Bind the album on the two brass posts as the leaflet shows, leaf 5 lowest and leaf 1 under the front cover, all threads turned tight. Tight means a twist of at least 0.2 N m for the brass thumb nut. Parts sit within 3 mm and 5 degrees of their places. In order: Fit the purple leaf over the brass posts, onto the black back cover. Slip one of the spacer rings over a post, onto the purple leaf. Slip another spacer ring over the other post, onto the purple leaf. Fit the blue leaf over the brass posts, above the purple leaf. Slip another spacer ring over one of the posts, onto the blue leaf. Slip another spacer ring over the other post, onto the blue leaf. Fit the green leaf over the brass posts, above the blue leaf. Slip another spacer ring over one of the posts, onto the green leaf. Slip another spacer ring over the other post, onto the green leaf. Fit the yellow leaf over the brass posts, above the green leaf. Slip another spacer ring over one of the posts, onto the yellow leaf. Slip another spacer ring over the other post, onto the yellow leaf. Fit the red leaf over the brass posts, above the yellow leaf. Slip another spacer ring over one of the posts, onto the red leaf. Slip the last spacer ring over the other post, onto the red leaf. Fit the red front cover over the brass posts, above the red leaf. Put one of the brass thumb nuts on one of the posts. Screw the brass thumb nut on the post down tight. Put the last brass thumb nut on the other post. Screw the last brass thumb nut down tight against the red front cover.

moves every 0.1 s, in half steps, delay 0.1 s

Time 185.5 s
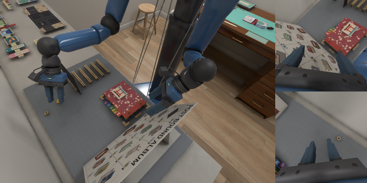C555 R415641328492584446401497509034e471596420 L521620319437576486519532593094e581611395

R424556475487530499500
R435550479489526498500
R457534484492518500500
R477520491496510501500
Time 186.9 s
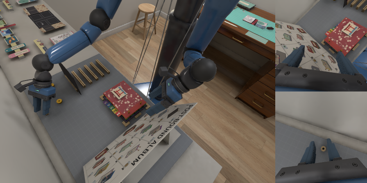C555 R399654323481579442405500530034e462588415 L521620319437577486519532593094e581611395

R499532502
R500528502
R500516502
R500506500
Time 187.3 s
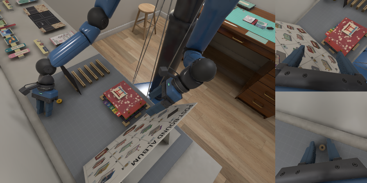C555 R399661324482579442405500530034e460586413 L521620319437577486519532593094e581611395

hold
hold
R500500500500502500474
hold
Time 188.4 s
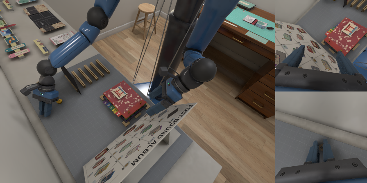C555 R399662324481579442405500531016e460586413 L521620319437576486519532593094e581611395

R500486500
R504472501500498500500
R513458501500496500500
R533452500500492500500
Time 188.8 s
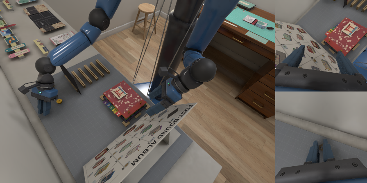C555 R400656324482579442404500530016e463589415 L521620319437577487519532593094e581611395

R556452501500486500500
R577454502500482500500
R591458503500478500500
R599464503500476500500
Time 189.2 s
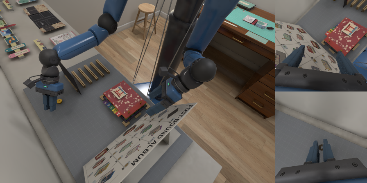C555 R416645324489579440401499517016e473598422 L521620319437577487519532593094e581611395

R601468502500476500500
R603478502500476498500
R605490501500476498500
R608500503500476500500
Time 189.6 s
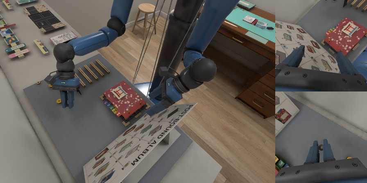C555 R436641324499579439400499501016e480602426 L521620319437577486519532593094e581611395

R608504503500476500500
R608506503500476498500
R606506505500476498500
R606506505500476498500
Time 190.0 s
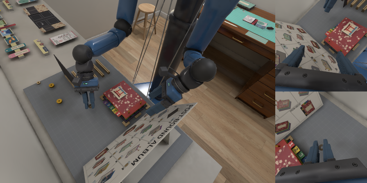C555 R463642325511579440402499481016e490607432 L521620319437577486519532593094e581611395

R606504503500476500500
R606504503500476500500
R606506505501476498500
R598504505501478498500
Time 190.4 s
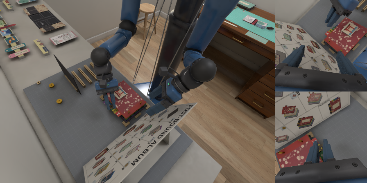C555 R484643326521579443406499466016e495608434 L521620319437577486519532593094e581611395

R581504505500482500500
R556502503500488500500
R532500503500494498500
R513500501500496498500
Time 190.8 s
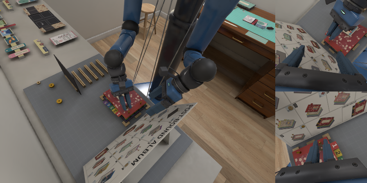C555 R500643326527579446411500455016e499609436 L521620319437576486519532593094e581611395

hold
hold
hold
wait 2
R501498498
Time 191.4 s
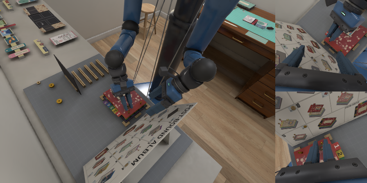C555 R501644326529579446411500454016e499609436 L521620319437576486519532593094e581611395

R502500493
R504500491
R506500490
R506502490
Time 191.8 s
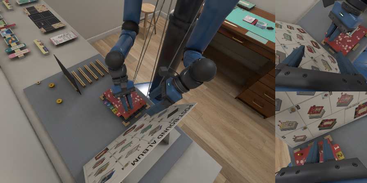C555 R501643325529579446411500454016e499609435 L521620319437577486519532593094e581611395

R504502493
R502502493
R503506495
R501508498
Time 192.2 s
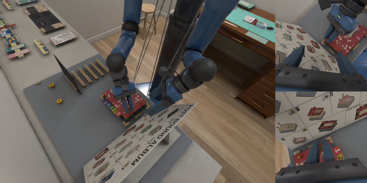C555 R502644323529579446411500454016e499608433 L521620319437577486519532593094e581611395

R500508500
R500510500
R500512500
R500510500
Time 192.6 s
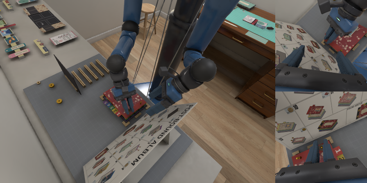C555 R502647323529579446411500454016e499608433 L521620319437577486519532593094e581611395

R500510500
R500510500
R500510502
R500508502
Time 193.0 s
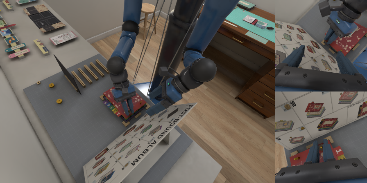C555 R502649323529579446411500454016e499608433 L521620319437577486519532593094e581611395

R500506500
R500502500500500500512
R500500500
hold
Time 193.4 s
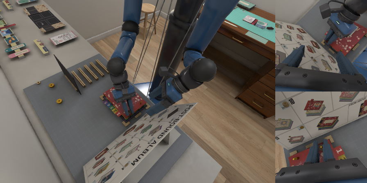C555 R502650323529579446411500454016e499608433 L521620319437577486519532593094e581611395

hold
hold
hold
R500492500
R498480500
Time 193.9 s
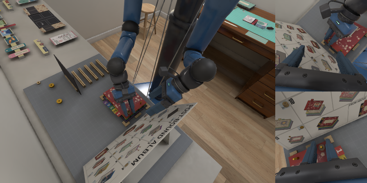C555 R502650323529579446411500454028e499608433 L521620319437577486519532593094e581611395

R490462502500502500500
R477450508500504502506
R451452518502508501500
R426460526502512500500
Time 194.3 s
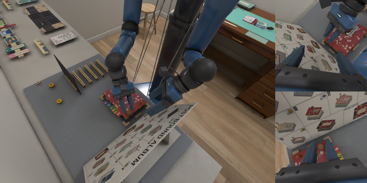C555 R500643324527579445411500455028e499608433 L521620319437576486519532593094e581611395

R409466530502514500500
R399472535502516501500
R393474536504518501500
R395474536504518499500
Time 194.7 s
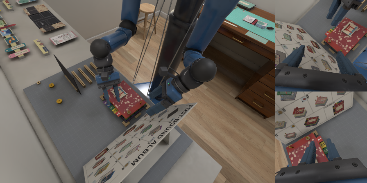C555 R480635331521580444406500465034e495609436 L521620319437576486519532593094e581611395

R395474536502516500500
R395474536502516501500
R393474534504518501500
R393474536504518501500
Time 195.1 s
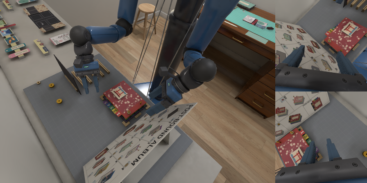C555 R457629339514581443403501478034e489608436 L521620319437576486519532593094e581611395

R395474536504516501500
R395474536504516501500
R395472536502518501500
R396476538502518501500
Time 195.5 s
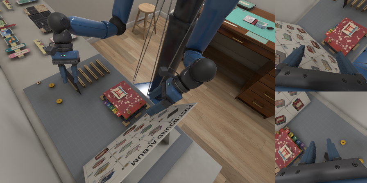C555 R430622348506583445400502492034e477604433 L521620319437576486519532593094e581611395

R399490535502516501500
R403508534504516501500
R409532532504518501500
R412552529502518501500
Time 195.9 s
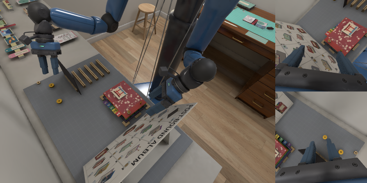C555 R408622356498584446400501505034e468600433 L521620319437576486519532593094e581611395

R416566528502518501500
R417572530502518501500
R419574530502518501500
R420572528503518503500
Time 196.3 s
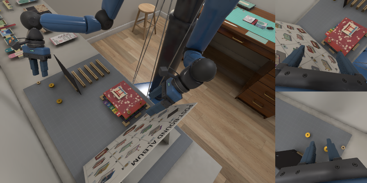C555 R389637363492585449402501518034e461597435 L521620319437576486519532593094e581611395

R426568526505516503500
R436558524502514501500
R457540517502510501500
R478522510
